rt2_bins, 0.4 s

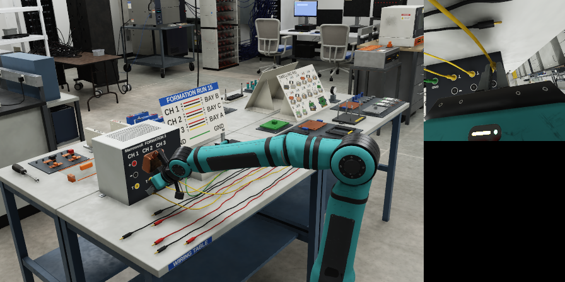R 685 66 91, 74 -3 -67, 4 100 1, 11. Camera -305 1071 795, 54 -77 -35, -83 -56 -5

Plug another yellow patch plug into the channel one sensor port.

0 160 117 122 128 127 122 255
